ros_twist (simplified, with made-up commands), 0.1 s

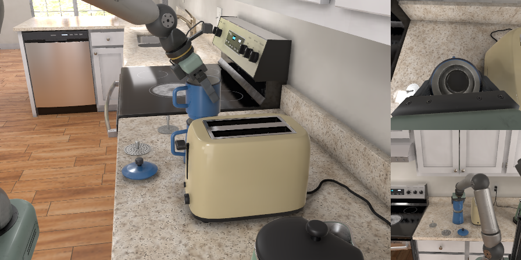R 254 -544 204, 10 -52 -85, -98 -18 0, 93. Base. Camera -680 -354 507, 90 -15 -40, -17 -99 0

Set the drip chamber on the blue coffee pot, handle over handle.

twist: {linear: {x: -0.008, y: -0.008, z: -0.035}, angular: {x: 0.00, y: 0.00, z: 0.00}}
gripper: {position: 0.083}
cmd_vel: {linear: {x: 0.000, y: 0.000}, angular: {z: 0.00}}
